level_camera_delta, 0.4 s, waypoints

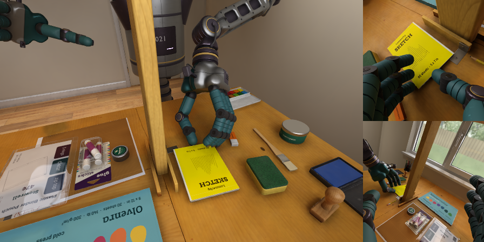R -388 93 576, 80 7 -60, -55 -35 -76, 202, tips 0 -119 232, 37 116 235, 0 116 235, -37 116 235. L 56 375 443, -7 74 -67, -85 31 43, 39, tips 0 34 231, 37 -34 235, 0 -34 235, -37 -33 235. Camera 413, -1 58 82, 100 2 0

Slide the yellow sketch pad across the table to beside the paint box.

R499500499 L511506454499502499509t500508503i500500500m500500500r500500501
